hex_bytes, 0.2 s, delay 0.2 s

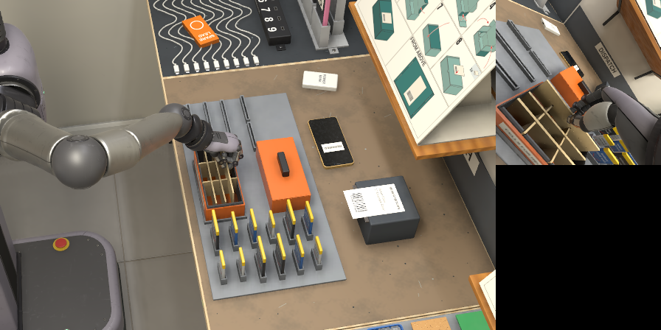R -8 1344 1166, 8 100 -1, 96 -8 27, 0, tips 13 34 104, 19 46 105, 5 45 105, -8 34 48. Base. Camera 1433, 2 76 65, 100 -3 0

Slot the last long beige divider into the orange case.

7FD7FE842800800800FE9800800800800800800800800800800800800800800800
